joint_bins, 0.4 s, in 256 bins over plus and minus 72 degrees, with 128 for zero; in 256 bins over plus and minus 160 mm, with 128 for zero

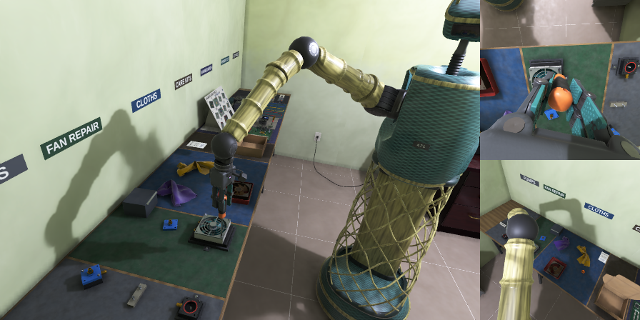R joints 122 29 8 70 -28 -53 82, 877 -514 233, 0 0 -100, 100 7 0, 31. Torso joints 819. Base. Camera 1503 0 858, -71 -51 -48, -61 79 6

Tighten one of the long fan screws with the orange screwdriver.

129 125 122 128 137 130 157 0 128 128 128 128
